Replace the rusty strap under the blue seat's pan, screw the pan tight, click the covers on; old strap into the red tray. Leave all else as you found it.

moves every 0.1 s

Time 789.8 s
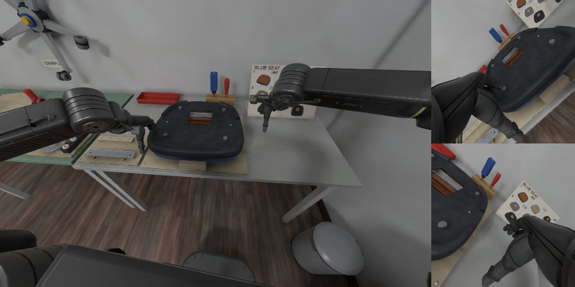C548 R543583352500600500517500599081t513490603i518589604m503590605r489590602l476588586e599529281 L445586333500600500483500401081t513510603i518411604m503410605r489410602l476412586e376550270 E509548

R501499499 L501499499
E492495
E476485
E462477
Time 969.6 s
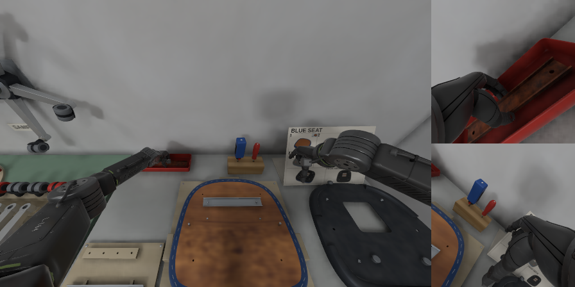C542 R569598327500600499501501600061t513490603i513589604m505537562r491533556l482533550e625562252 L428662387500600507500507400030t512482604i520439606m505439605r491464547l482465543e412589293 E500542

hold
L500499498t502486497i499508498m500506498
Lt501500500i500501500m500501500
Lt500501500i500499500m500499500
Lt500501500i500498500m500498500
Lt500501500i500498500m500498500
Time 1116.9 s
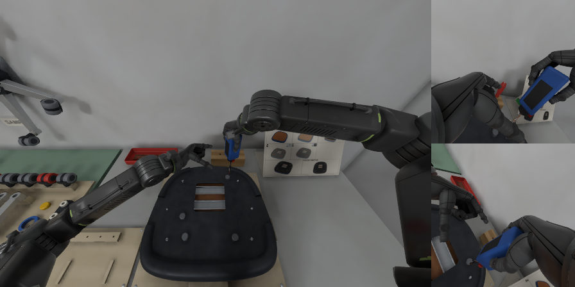C542 R513583340499600502459498591037t513513604i518562605m503562605r490562602l477557592e595544294 L495595338594535504504500400061t513511603i513411604m505463563r491466556l482467550e395599270 E500542

hold
L500499498
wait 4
R499498498t501524494
hold
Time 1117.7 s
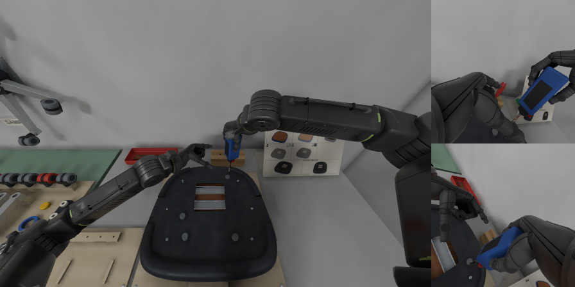C542 R513583340499600502459498591037t513513604i518562605m503562605r490562602l477557592e595544295 L495595338594534504504500400061t513511603i513411604m505463563r491466556l482467550e395599270 E500542

hold
hold
R500499499
B496503500
B487511500
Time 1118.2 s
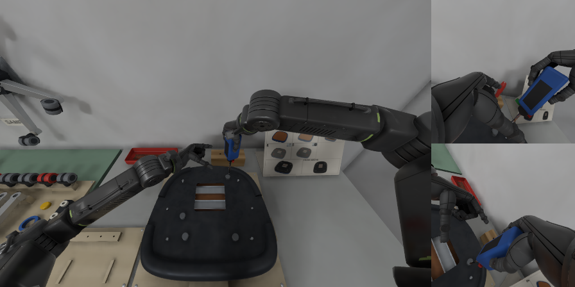C542 R512584340499600501459499591037t513513604i518562605m503562605r490562602l477557592e595543294 L494595337594534503504500400061t513511603i513411604m505463563r491466556l482467550e395599270 E500542

B475520500
B465528500
B459533501
B455536501
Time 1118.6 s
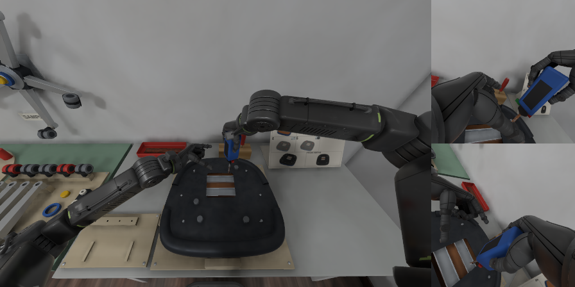C542 R512583339499600502459498591037t513513604i518562605m503562605r490562602l477557592e597543297 L494595337594534504504500400061t513511603i513411604m505463563r491466556l482467550e397599272 E500542

B455536500
B459533500
B467527500
B476519500
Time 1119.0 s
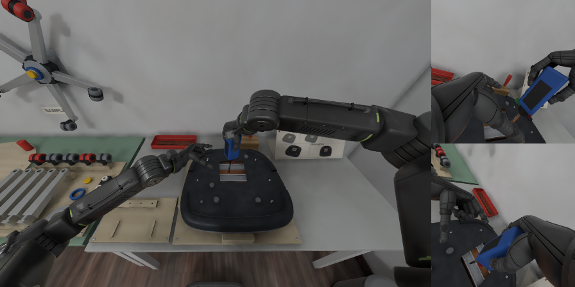C542 R513583341500600502459498591037t513513604i518562605m503562605r490562602l477557592e597544297 L495595339594534504504500400061t513511603i513411604m505463563r491466556l482467550e397599273 E500542

B487510500
R504500501500500500500
hold
hold
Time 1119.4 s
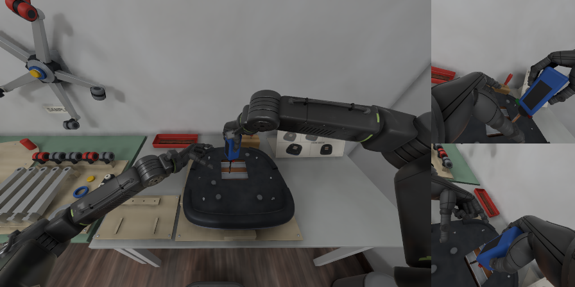C542 R513584340500600501459499591037t513513604i518562605m503562605r490562602l477557592e594544294 L495595338594534503504500400061t513511603i513411604m505463563r491466556l482467550e395599270 E500542

R499497497
hold
hold
hold
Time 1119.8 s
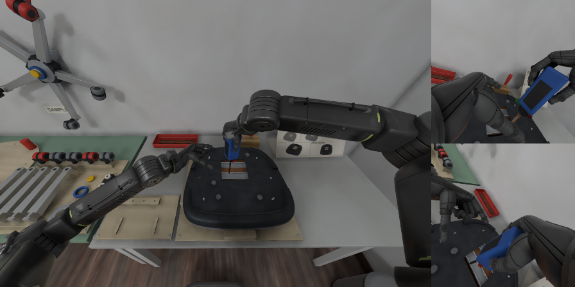C542 R512583340500600502459498591037t513513604i518562605m503562605r490562602l477557592e595543295 L495595338594534504504500400061t513511603i513411604m505463563r491466556l482467550e395599270 E500542

hold
L509503500
L517505499501501500500
L526508499501502500500
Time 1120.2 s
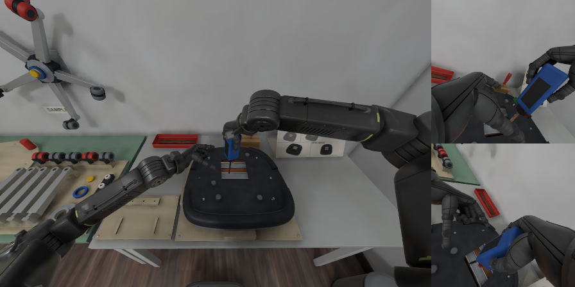C542 R512583340500600502459498591037t513513604i518562605m503562605r490562602l477557592e595543295 L498596338594534503503500400061t513511603i513411604m505463563r491466556l482467550e397601271 E500542

L530509500501503500500
L530509500501503501500
L526508499501502501500
L518505496
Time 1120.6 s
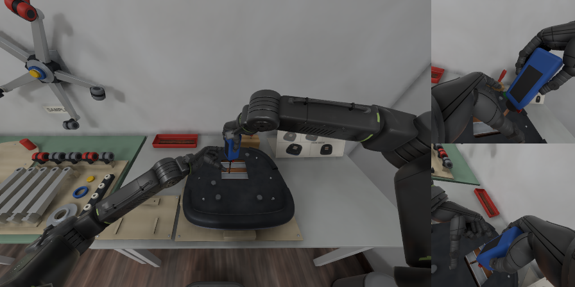C542 R512583340500600502459498591037t513513604i518562605m503562605r490562602l477557592e595543295 L507599338594535500500501400061t513511603i513411604m505463563r491466556l482467550e405605274 E500542

L511502491
L506500488
L504499487
L504500488
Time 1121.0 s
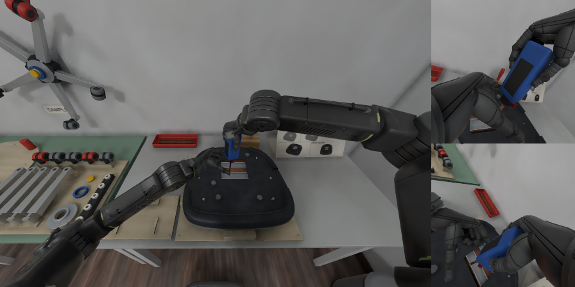C542 R512583340500600502459498591037t513513604i518562605m503562605r490562602l477557592e595543295 L510600335594535501500502400062t513511603i513409603m505463563r491466556l482467550e408608273 E500542

L505500488
Li500503501
L501499496i500505502
L494498507
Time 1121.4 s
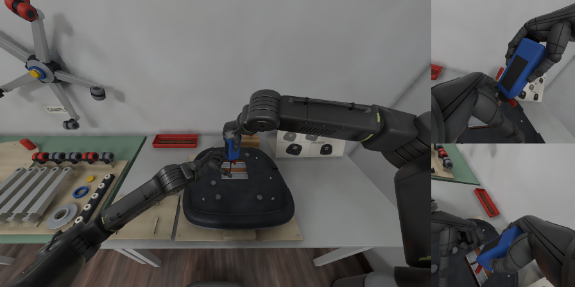C542 R512583340500600501459499591037t513512604i518562605m503562605r490562602l477557592e595543295 L511600333594535501500501400062t513511603i512409603m505463563r491466556l482467550e408610272 E500542

L485496516
L468490515500500501500e471473505
L453485509500500503500i500499500
L447485500501500509500
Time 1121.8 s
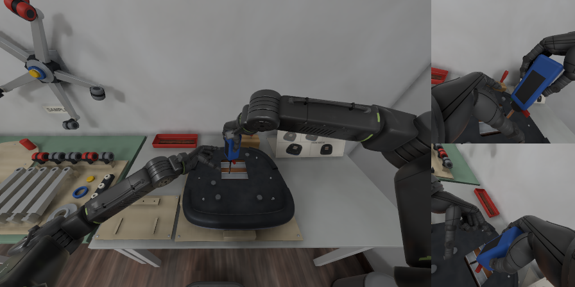C542 R512583340500600502459498591037t513512604i518562605m503562605r490562602l477557592e595543294 L499597338593537501500501400060t513511603i513412604m505463563r491466556l482467550e400602273 E500542

R501498497 L450489494500500515500
R513499492 L458494491500500520500
R528501487500499500500 L466498490499500523500
R545503480 L471501490500500524500
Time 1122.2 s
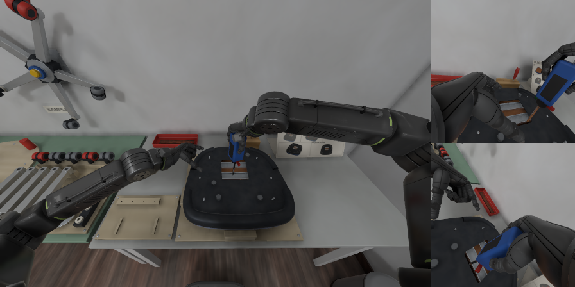C542 R518584337500600502458498591037t513513604i518562605m503562605r490562602l477557592e599544292 L485596335582557501500501400060t513510603i513412604m505463563r491466556l482467550e389589271 E500542

R556505475499498500500 L473502489499501525500
R562506472 L473502489499501525500
R564506471499498499500e547510441 L473502489500501524500
R563506471499498499500e542508436 L472503489501502524500
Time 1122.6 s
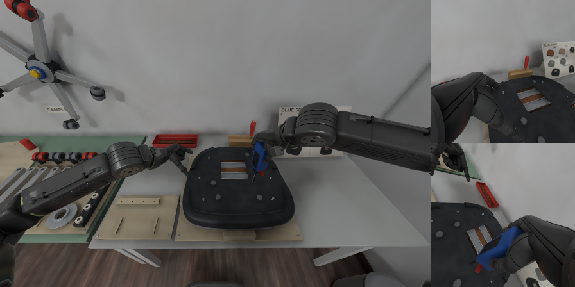C542 R538586328500600502457498590037t513513604i518562605m503562605r490562602l477557592e614548276 L475597332563578501499502400060t513510603i513412604m505463563r491466556l482467550e383581270 E500542

R561507472498498499500 L471503489501504524500
R550510477 L470504489502507523500
R537513483 L469505490502510521500
R521511490 L469507490503514518500
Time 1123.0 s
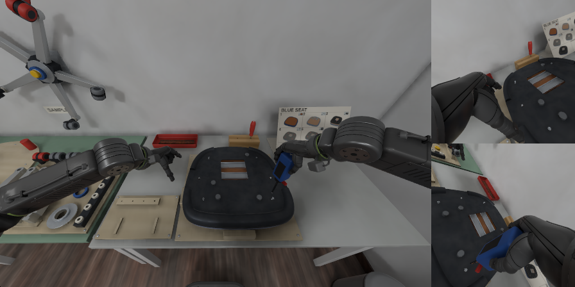C542 R554590322500600500455500589037t513513604i518562605m503562605r490562602l477557592e624552256 L463599329541591499490503401060t513510603i513412604m505463563r491466556l482467550e380575268 E500542

L470507491504517516500
R502501497 L472507491504519513500
R500499498 L473507491504520511500
L475507491504521510500
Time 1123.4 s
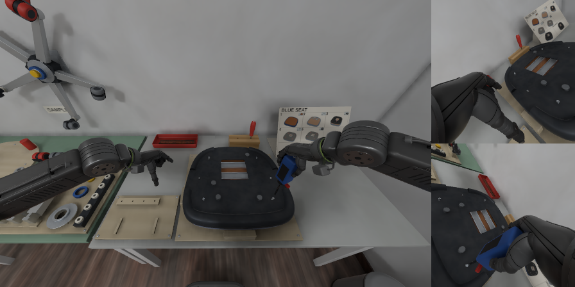C542 R556591321500600500455500589037t513513604i518562605m503562605r490562602l477557592e625552253 L454602326525597496467505406060t513510603i513412604m505463563r491466556l482467550e376569261 E500542

L476506491504521509500
L477506491504522508500
L477507492504522507500
L477507492504522507500
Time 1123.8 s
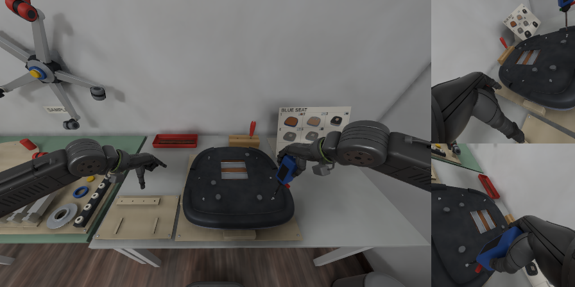C542 R556591321500600500455500589037t513513604i518562605m503562605r490562602l477557592e625552253 L445605324515599496444505418060t513510603i513412604m505463563r491466556l482467550e373565254 E500542

L477507492504522508500
L477507491504522508500
L477507491504522508500
L478506491504521507500
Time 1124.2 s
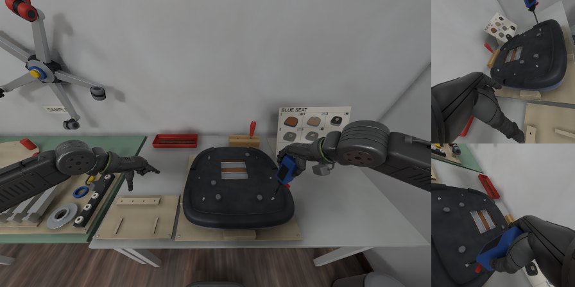C542 R556591321500600500455500589037t513513604i518562605m503562605r490562602l477557592e625552253 L437607322505600498424503435060t513510603i513412604m505463563r491466556l482467550e371563250 E500542

L480505493503519506500
L486503495502513505500
L493502497
hold
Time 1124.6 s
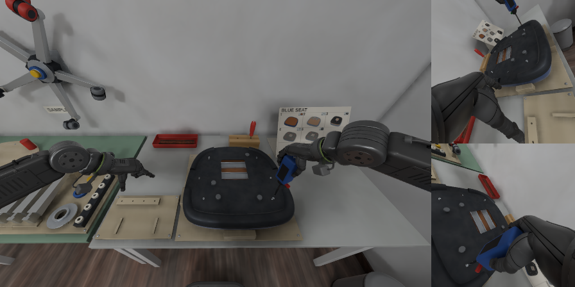C542 R556591321500600500455500589037t513513604i518562605m503562605r490562602l477557592e625552253 L433609320500600500415500447060t513510603i513412604m505463563r491466556l482467550e371561248 E500542

L500500498500501500500
hold
hold
hold
R500505499
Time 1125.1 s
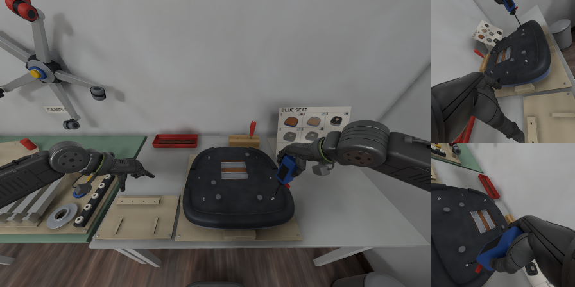C542 R556591321500600500455500589037t513513604i518562605m503562605r490562602l477557592e625552253 L433609320500600500415500447060t513510603i513412604m505463563r491466556l482467550e371561248 E500542

R501512498
R501514498t502524495m500493498r501496499
R500512498
R500510498
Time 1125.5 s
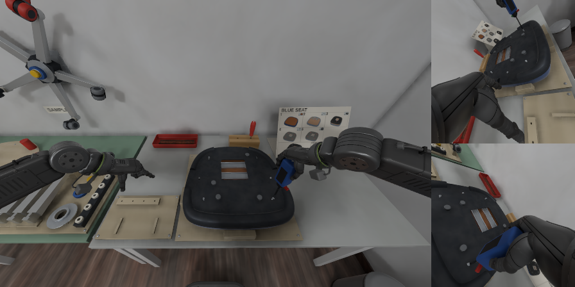C542 R556596321500600500455500589037t514512604i518562605m503562605r490561602l477557592e626553252 L433609320500600500415500447060t513510603i513412604m505463563r491466556l482467550e371561248 E500542

R500509499
R499506499
R498505500
hold
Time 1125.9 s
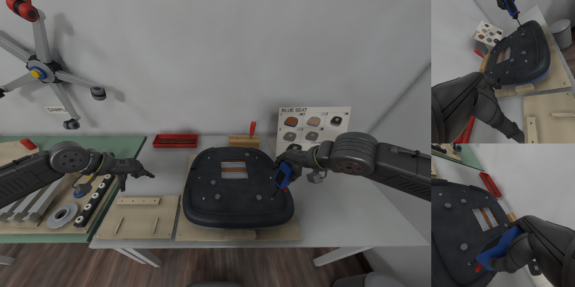C542 R556598321500600500455500589037t514512604i518562605m503561605r490561602l477557592e626554253 L433609320500600500415500447060t513510603i513412604m505463563r491466556l482467550e371561249 E500542

R499501500
R500502499
R501502499
Rt499524494i499487497r500497500
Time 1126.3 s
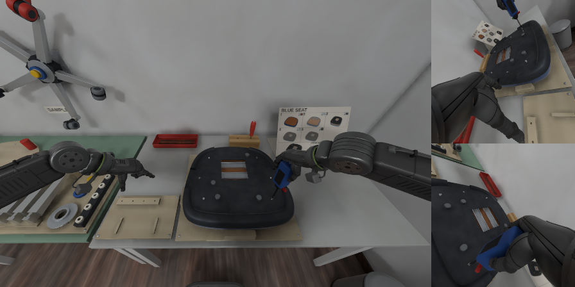C542 R556598321500600500455500589037t514512604i518562605m503562605r490561602l477557592e626554254 L433609320500600500415500447060t513510603i513412604m505463563r491466556l482467550e371561249 E500542

R501503498
R500504498
R500505498
R501505499
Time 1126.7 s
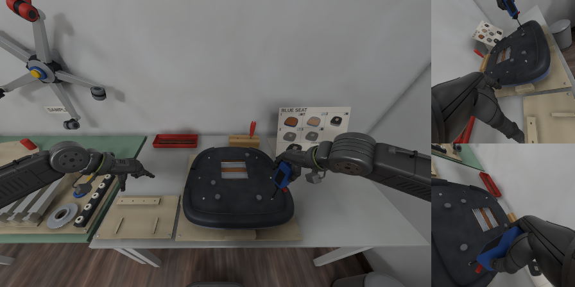C542 R556598321500600500455500589037t513512604i517562605m503562605r490562602l477557592e626554254 L433609320500600500415500447060t513510603i513412604m505463563r491466556l482467550e371561249 E500542

R501506499
hold
hold
hold
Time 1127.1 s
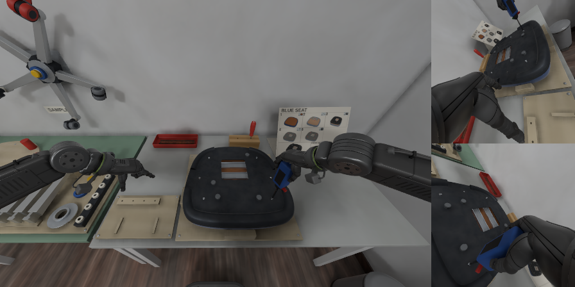C542 R556598321500600500455500589037t512512604i517561605m503561605r490562602l477557592e626554254 L433609321500600500415500447060t513510603i513412604m505463563r491466556l482467550e371562249 E500542

hold
R501505499
Rt502524495i500488497
R501506499
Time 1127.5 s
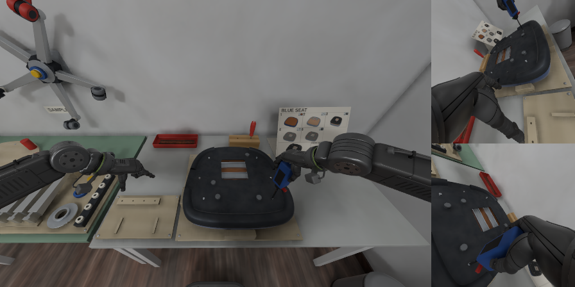C542 R556599321500600500455500589037t512512604i517561605m503561605r490562602l477557592e626554254 L433609321500600500415500447060t513510603i513412604m505463563r491466556l482467550e371562249 E500542

hold
hold
R501506499
hold
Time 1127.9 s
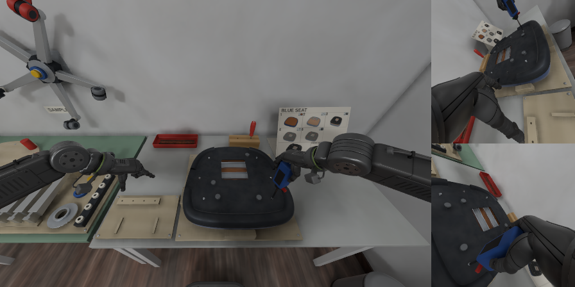C542 R556599321500600500455500589037t513512604i517561605m503561605r490561602l477557592e626554254 L433609321500600500415500447060t513510603i513412604m505463563r491466556l482467550e371562249 E500542

hold
R501506498
hold
hold
